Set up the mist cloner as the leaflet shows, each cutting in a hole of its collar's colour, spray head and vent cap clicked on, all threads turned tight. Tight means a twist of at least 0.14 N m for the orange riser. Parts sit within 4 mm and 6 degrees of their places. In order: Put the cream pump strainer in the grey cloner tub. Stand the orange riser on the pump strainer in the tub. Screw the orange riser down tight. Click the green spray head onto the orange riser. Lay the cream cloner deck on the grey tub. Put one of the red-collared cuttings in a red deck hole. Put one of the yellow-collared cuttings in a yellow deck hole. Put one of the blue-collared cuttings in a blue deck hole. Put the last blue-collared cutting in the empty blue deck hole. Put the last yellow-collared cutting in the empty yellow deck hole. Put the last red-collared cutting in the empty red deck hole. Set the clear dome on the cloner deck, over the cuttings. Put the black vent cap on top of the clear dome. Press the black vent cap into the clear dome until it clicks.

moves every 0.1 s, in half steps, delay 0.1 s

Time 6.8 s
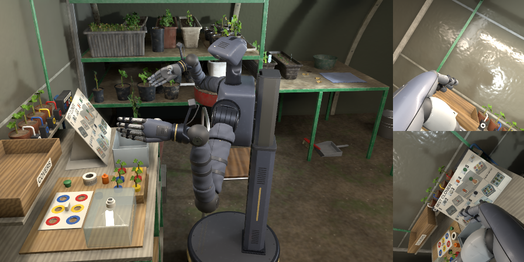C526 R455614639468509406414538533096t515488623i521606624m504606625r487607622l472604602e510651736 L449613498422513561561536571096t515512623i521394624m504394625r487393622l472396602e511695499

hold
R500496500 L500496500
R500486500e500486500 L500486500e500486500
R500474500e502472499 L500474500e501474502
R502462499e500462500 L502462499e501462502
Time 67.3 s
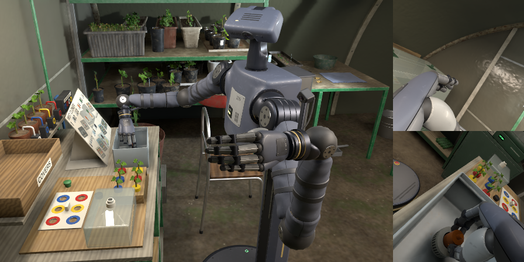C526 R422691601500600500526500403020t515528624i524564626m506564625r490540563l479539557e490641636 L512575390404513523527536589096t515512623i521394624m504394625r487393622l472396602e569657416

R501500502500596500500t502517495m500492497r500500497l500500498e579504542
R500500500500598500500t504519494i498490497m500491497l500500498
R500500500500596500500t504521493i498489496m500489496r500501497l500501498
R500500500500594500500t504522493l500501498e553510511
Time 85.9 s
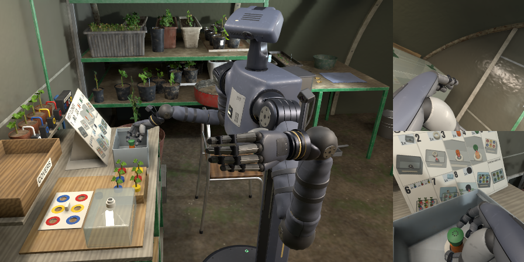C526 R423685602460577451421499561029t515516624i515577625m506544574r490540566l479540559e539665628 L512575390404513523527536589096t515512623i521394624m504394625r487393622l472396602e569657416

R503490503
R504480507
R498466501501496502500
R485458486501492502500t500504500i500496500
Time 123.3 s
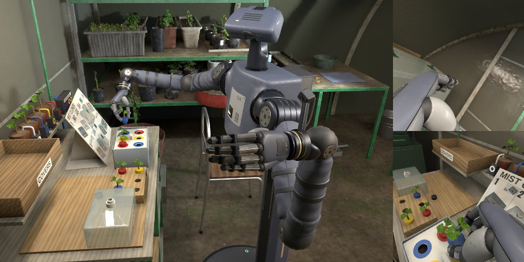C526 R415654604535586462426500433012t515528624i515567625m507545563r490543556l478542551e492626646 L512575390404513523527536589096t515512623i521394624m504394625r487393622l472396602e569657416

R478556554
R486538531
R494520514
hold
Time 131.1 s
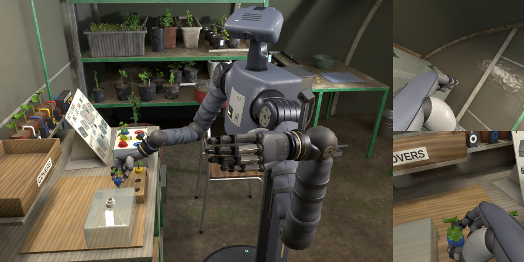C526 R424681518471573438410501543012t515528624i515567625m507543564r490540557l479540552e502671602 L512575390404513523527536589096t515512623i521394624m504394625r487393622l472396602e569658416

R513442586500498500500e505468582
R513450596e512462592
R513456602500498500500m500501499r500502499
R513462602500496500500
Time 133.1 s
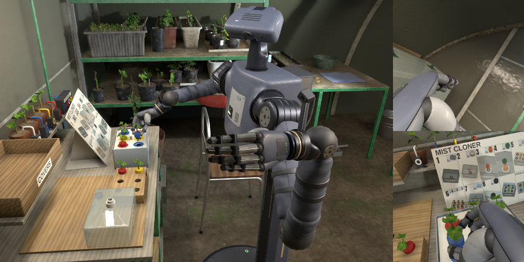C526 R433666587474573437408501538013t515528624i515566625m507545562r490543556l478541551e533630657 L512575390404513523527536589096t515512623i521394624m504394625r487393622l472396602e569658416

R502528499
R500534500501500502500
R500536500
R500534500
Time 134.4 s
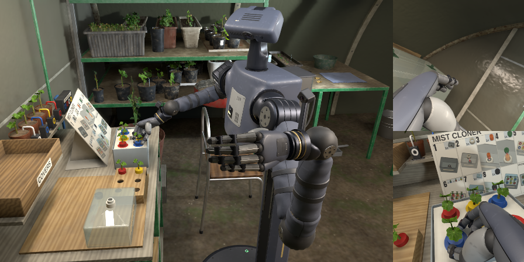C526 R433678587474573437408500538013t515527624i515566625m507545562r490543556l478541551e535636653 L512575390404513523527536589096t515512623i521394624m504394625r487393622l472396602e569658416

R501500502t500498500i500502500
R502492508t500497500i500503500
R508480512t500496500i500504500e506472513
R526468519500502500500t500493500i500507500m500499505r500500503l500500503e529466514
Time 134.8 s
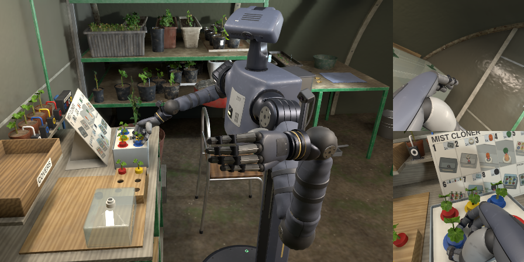C526 R434677588474573437408500539018t515524624i515569625m507545562r490543556l478541551e535636654 L512575390404513523527536589096t515512623i521394624m504394625r487393622l472396602e569658416

R551468525502504499500i500506500m500498507r500499504l500499503
R578482517502508499500m500499508r500498507l501498506
R597502503504512499500m499500506r500499504
R593528483503514497500m499500504r499501503l500500503
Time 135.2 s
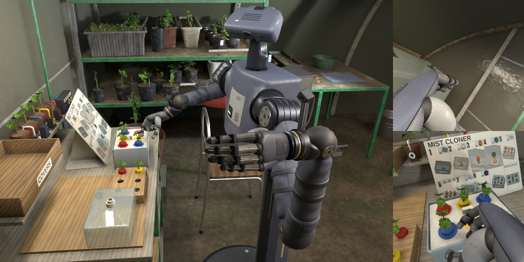C526 R447672592471574440410500543026t515518624i515576625m507543570r490541562l479539556e548631655 L512575390404513523527536589096t515512623i521394624m504394625r487393622l472396602e569658416

R577548463503514497500m500500503r500500502l500500502
R552564441503514497500r500500502
R530570425504514499500e539596397
R510562412506514498500r500499501l500500501
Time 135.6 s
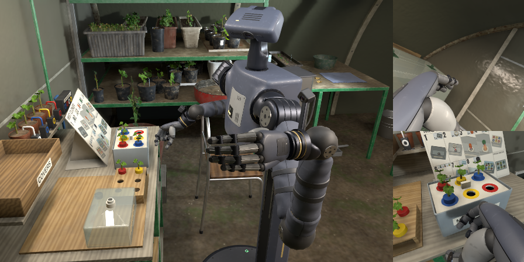C526 R461683583466577445415500553027t515518624i515576625m506543574r490541565l479539559e568644639 L512575390404513523527536589096t515512623i521394624m504394625r487393622l472396602e569657416

R495546404505514496500
R474520403503514497500r500499501
R453498410503514497500e432580401
R436472429503514497500e392566436
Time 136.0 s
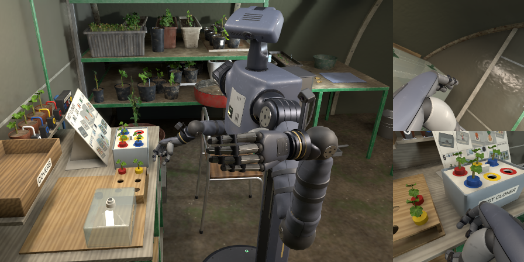C526 R458691563462579451421500562027t515518624i515576625m506543574r490540566l478539560e568665612 L512575390404513523527536589096t515512623i521394624m504394625r487393622l472396602e569657416

R428456452503512497500e370550463
R438458474503510497500e392530473
R459468489501508498500
R482482495
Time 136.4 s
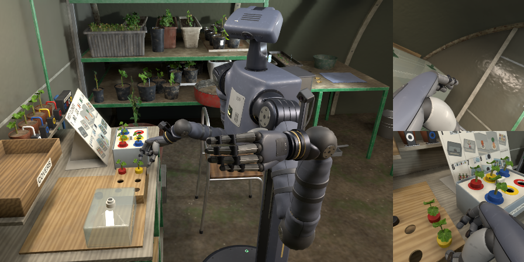C526 R444683553459581457427500568027t515518624i515576625m506543574r490540566l478539560e544677602 L512575390404514523527536589096t515512623i521394624m504394625r487393622l472396602e569657416

R496494499
hold
hold
hold
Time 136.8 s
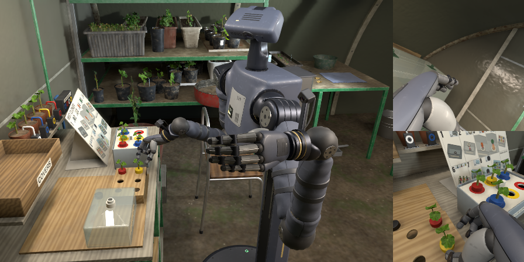C526 R443681553459581457428500569027t515518624i515576625m506543574r490540566l478539560e540677599 L512575390404513523527536589096t515512623i521394624m504394625r487393622l472396602e569658416

hold
R497510497
R491522492
R485536486e488500508
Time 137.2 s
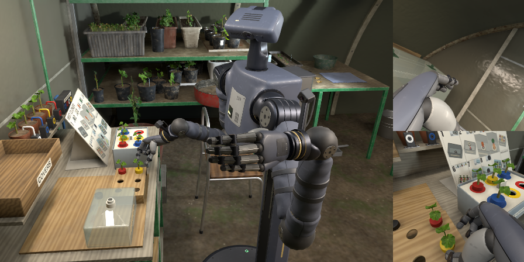C526 R442683553459581457428500569027t515518624i515576625m506543574r490540566l478539560e541677599 L512575390404513523527536589096t515512623i521394624m504394625r487393622l472396602e569658416

R483542484502500499500t500504500i500496500e484500509
R486534487t500505500i500495500
R493520490i500495500
R498510494t500504500i500495500
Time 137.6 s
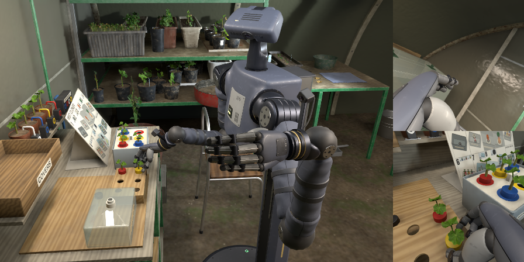C526 R439691550460581458428500569021t516521624i515572625m506543574r490540566l478539560e538678600 L512575390404513523527536589096t515512623i521394624m504394625r487393622l472396602e569657416

Ri500495500
Rt500503500i500494500
Rt499501500i500497499
Rt500506499i501493498m500500498r500500499l501500499
Rt500511497i501490497m500500497r500500497l501500497
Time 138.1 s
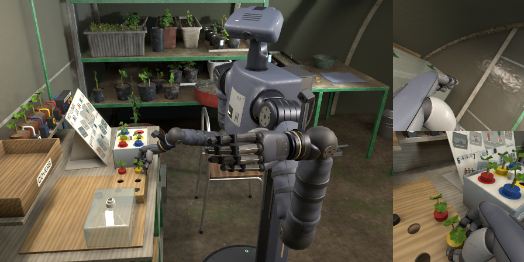C526 R439691549460581458428500569018t515523624i515569626m507543574r490540566l478539560e538678599 L512575390404513523527536589096t515512623i521394624m504394625r487393622l472396602e569657416

Rm500500497
Rt501511498i501489498m500500497r500500497l501500497
Rm500500497r500500497
Rm500500497r500500497l500500498
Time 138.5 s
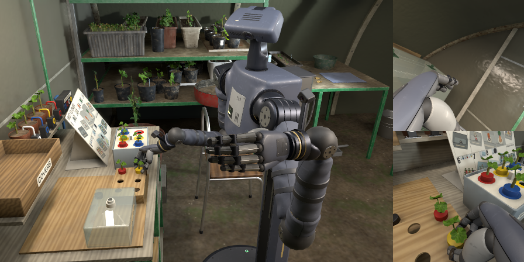C526 R439691549460581458428500569015t515525624i515567625m507544571r490540563l479539557e538678599 L512575390404513523527536589096t515512623i521394624m504394625r487393622l472396602e569658416

R500498500m500500497r500500497l500500498
R500488500
R501472502m500500497r500501497l500501498
R497452505
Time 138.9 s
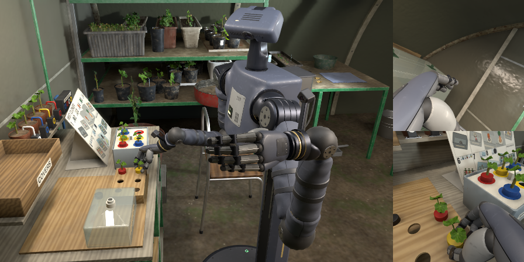C526 R439690549460581458427500569014t515526624i515566625m507544567r490540559l479539554e538678599 L512575390404513523527536589096t515512623i521394624m504394625r487393622l472396602e569658416

R493434510m500500497l500501498
R480420525500498500500t501512497i502489497m500501498r499501499e448498507
R470416540e432494518
R462416555500498500500
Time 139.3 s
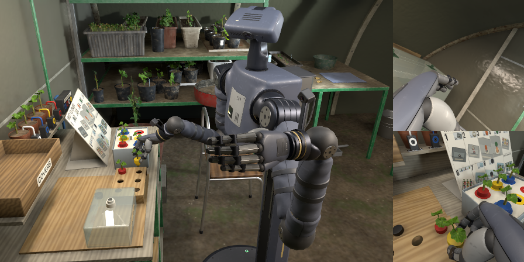C526 R438679551460581458427500569014t515526624i515566625m507544564r490541557l479541552e531678598 L512575390404513523527536589096t515512623i521394624m504394625r487393622l472396602e569657416

R458420564500496500500t501511498r500502499l500501499
R456426571
R457436579500498500500
R461452588500498500500e462474549
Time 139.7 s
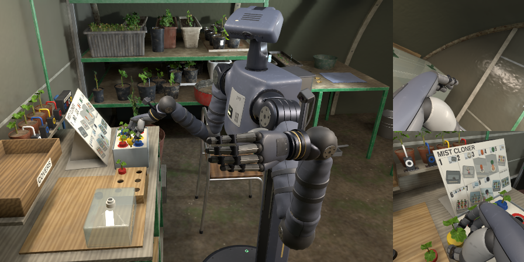C526 R429660565461581457426500567013t515527624i515566625m507545563r490543556l478542551e516675604 L512575390404513523527536589096t515512623i521394624m504394625r487393622l472396602e569658416

R470470596500498500500
R488496601500498500500
R508520598
R528544588502498501500
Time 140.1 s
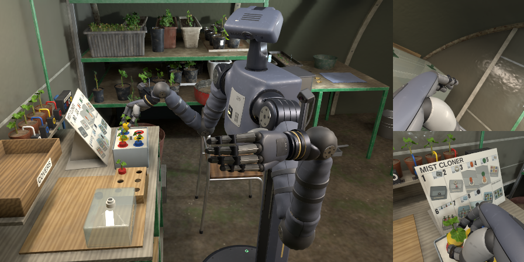C526 R422653586462581456424500565013t515527624i515566625m507545563r490543556l478542551e514670614 L512575390404513523527536589096t515512623i521394624m504394625r487393622l472396602e569658416

R540558572
R537552550500500500500
R525536530
R512518513
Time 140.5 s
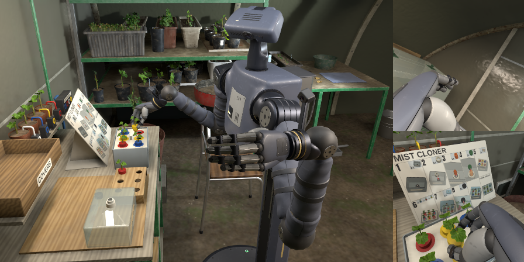C526 R429663600462581456424499565013t515527624i515566625m507545563r490543556l478542551e532671619 L512575390404513523527536589096t515512623i521394624m504394625r487393622l472396602e569658416

R504506505
hold
hold
R502508499
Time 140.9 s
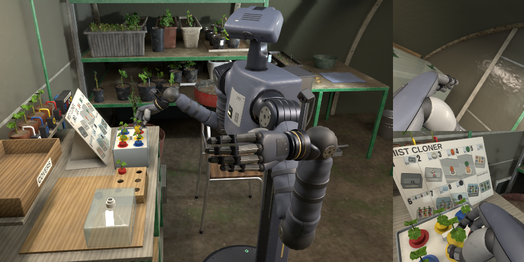C526 R431666603462581456424500565013t515527624i515566625m507545563r490543556l478542551e536671619 L512575390404513523527536589096t515512623i521394624m504394625r487393622l472396602e569657416

R501518498
R499528498
R500536500
R500538500t502510497
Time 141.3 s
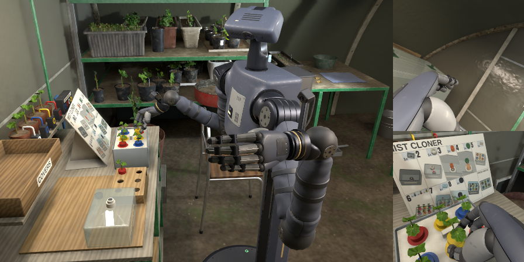C526 R431670603462581456424500565013t515527624i515566625m507545563r490543556l478542551e538671617 L512575390404513523527536589096t515512623i521394624m504394625r487393622l472396602e569658416

R500532500
R500526500
R500518500
hold
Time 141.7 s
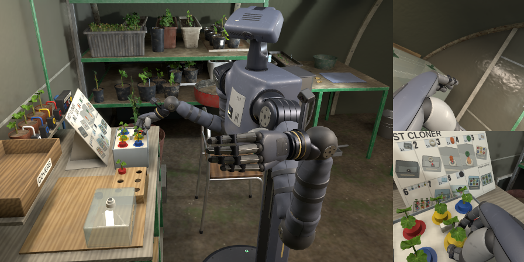C526 R431677603462581456424500565013t516527624i515565625m507545563r490543556l478542551e541672615 L512575390404513523527536589096t515512623i521394624m504394625r487393622l472396602e569658416

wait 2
Rt501505499i501494499
Rt500499500i500499500
Rt500499500i500501500
Rt500498500i500503500
R503492503t500497500i500504500
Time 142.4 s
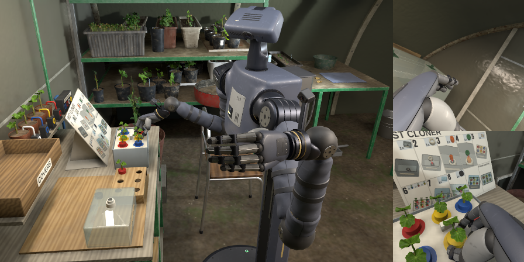C526 R431677603462581456424500565015t516525624i515567626m507545563r490543556l478542551e542672615 L512575390404513523527536589096t515512623i521394624m504394625r487393622l472396602e569658416

R509478510t500492500i500509500m500499503r500499502l500499501
R519458515i500507500m500500506r500497503l501497503
R526440519t500496501m500499507r500499505l501498505
R524424510m499500506r500499503e485484536
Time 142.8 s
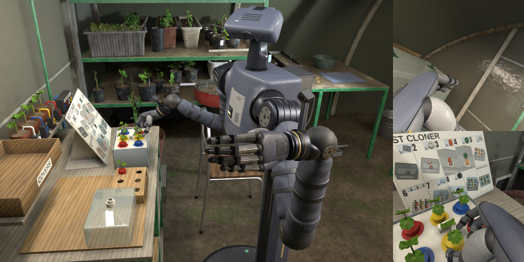C526 R433673605462581456424500565026t516519624i515575626m507544566r490542558l478540552e542671617 L512575390404513523527536589096t515512623i521394624m504394625r487393622l472396602e569658416

R514420490m499500505r500500502l500500502e462486534
R489430462498502499500r500500502l500501503e431492520
R465446437t499500500m500500502r500500502
R457468419500502500500r500500502l500500502
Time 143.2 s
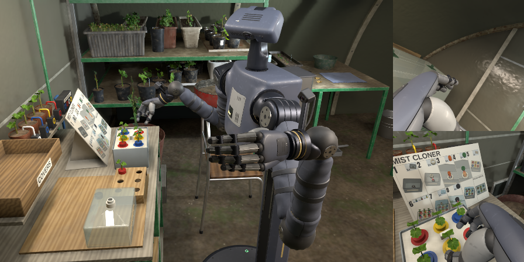C526 R436657603462581456424500565027t516517625i515576626m506544573r490541562l478539556e534669623 L512575390404513523527536589096t515512623i521394624m504394625r487393622l472396602e569658416

R462486407r500500502l500500501
R471500400500502500500r500500502
R477512398r500500502l501500501
R483528401
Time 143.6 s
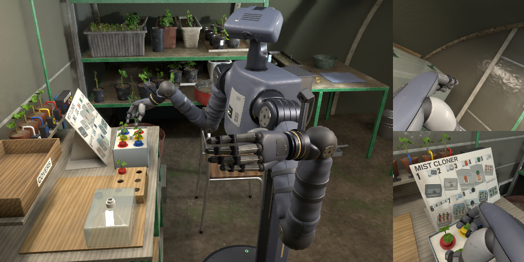C526 R427653583461581456425500567027t515517625i515576626m506544574r490541564l478540559e516670617 L512575390404513523527536589096t515512623i521394624m504394625r487393622l472396602e569658416

R488544408500502500500r500499501
R493560419
R498574430l500499500e529520464
R502584441498502501500e541516476
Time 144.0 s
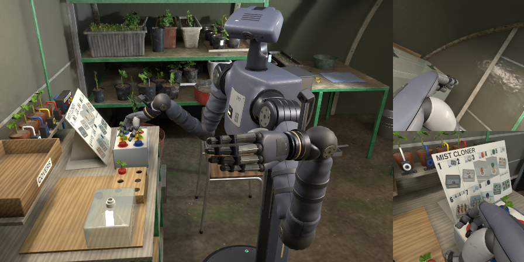C526 R424662563461581457426500568027t515517625i515576626m506544574r490540566l479540559e513674605 L512575390404513523527536589096t515512623i521394624m504394625r487393622l472396602e569657416

R505586453e542514479
R506568469
R505544482
R502522491
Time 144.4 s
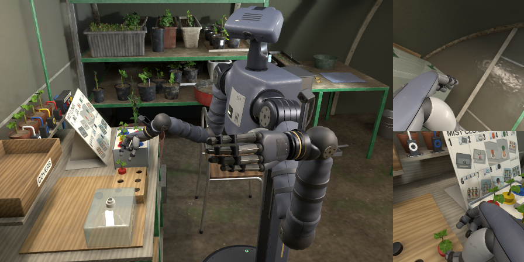C526 R425679553460581457427500568027t515517625i515576626m506544574r490540566l479539559e520677600 L512575390404513523527536589096t515512623i521394624m504394625r487393622l472396602e569658416

hold
hold
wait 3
R501498502
hold
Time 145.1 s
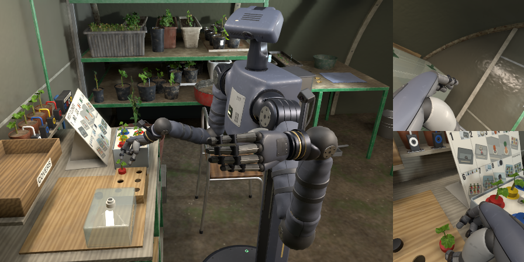C526 R425681552460581457427500568027t515517625i515576626m506544574r490540566l479539559e522677599 L512575390404513523527536589096t515512623i521394624m504394625r487393622l472396602e569657416

hold
hold
R496510495
R491522490501502502500
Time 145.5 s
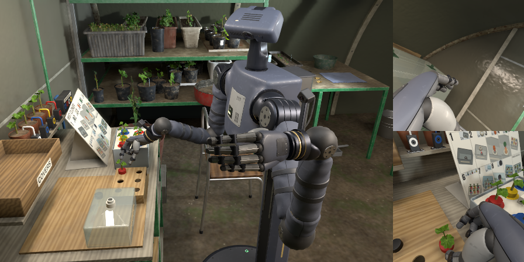C526 R425681552460581457427500568027t515517625i515576626m506544574r490540566l479539559e522677599 L512575390404513523527536589096t515512623i521394624m504394625r487393622l472396602e569658416

R485536486
R485544484t500505500i499496500
R487534485t500506500i499495500
R491520490t500506500i500495500
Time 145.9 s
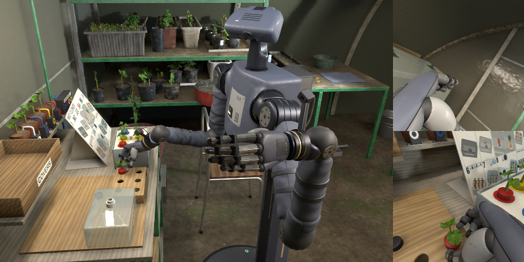C526 R422689549459581458428500569024t515520625i515574626m506544574r490540566l479539559e522678597 L512575390404513523527536589096t515512623i521394624m504394625r487393622l472396602e569658416

R497510497t500506500i500494500
R500504500t500506500i500494500
Rt500502499i500498499
Rt500506498i501494498m500500499r500501499
Rt500510497i501490497m500500497r500500497l501501498
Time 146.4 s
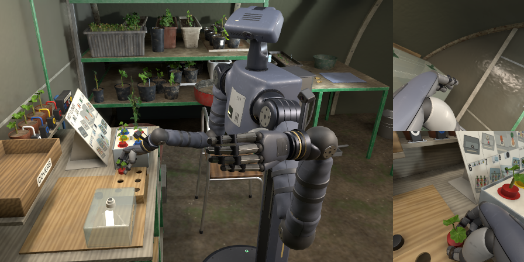C526 R421691548459581457428500569017t515525625i515570626m506544574r490540566l479539559e522678596 L512575390404513523527536589096t515512623i521394624m504394625r487393622l472396602e569657416

Rt501512497i502488497
Ri501489498m500500497r500500497l501500497
Rm500500497r500500497l500500498
Rm500500497r500500497l500500498
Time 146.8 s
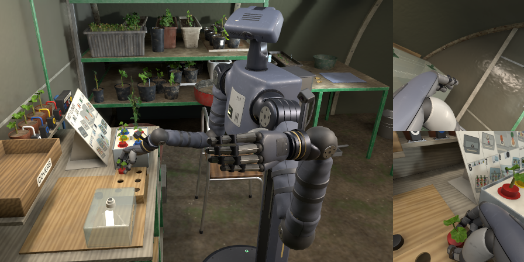C526 R421691548459581457428500569014t515527624i516568625m506544571r490540563l479539557e522678596 L512575390404513523527536589096t515512623i521394624m504394625r487393622l472396602e569658416

Rm500500497r500500497l500500498
R500498500
R500488500m500500497r500501497l500501498e491498505
R500476500
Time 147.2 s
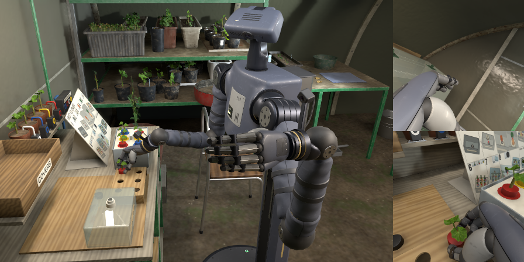C526 R421691548459581458428500569013t515527624i515568625m506544567r490540559l479539554e522678596 L512575390404513523527536589096t515512623i521394624m504394625r487393622l472396602e569658416

R501458502m500500497l500501498
R502440506m500501498r499501499l500501498
R504424513t501510498i502490498m500501498
R505418526e465490510
